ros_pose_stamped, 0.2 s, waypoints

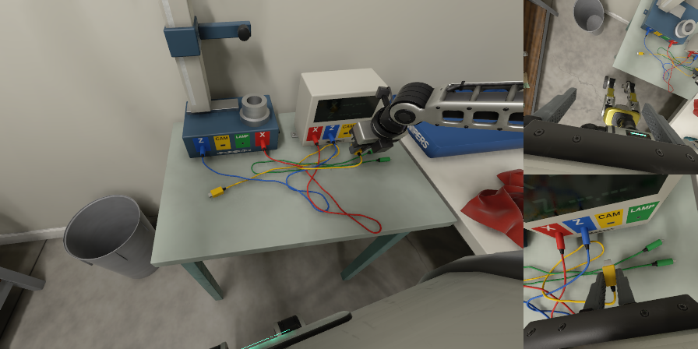R 443 -410 78, 37 -5 -93, -13 -99 0, 18. L 356 189 607, 0 0 -100, 0 -100 0, 110. Base. Head -18 52. Camera 111 -23 518, 59 -19 -79, -31 -95 0
right_pose: {position: {x: 0.4435, y: -0.4101, z: 0.0782}, orientation: {x: 0.980, y: -0.062, z: 0.190, w: 0.013}}
right_gripper: {position: 0.0177}
left_pose: {position: {x: 0.3564, y: 0.1890, z: 0.6068}, orientation: {x: 1.000, y: 0.001, z: 0.000, w: 0.001}}
left_gripper: {position: 0.1100}
base: {forward: 0.0000, left: 0.0000, turn_left: 0.000}
head: {pan: -0.313, tilt: 0.907}

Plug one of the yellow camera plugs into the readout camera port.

right_pose: {position: {x: 0.4627, y: -0.4269, z: 0.0537}, orientation: {x: 0.978, y: -0.084, z: 0.189, w: 0.016}}
right_gripper: {position: 0.0005}
left_pose: {position: {x: 0.3572, y: 0.1886, z: 0.6067}, orientation: {x: 1.000, y: 0.001, z: 0.000, w: 0.001}}
base: {forward: -0.0002, left: 0.0001, turn_left: 0.000}
head: {pan: -0.311, tilt: 0.904}
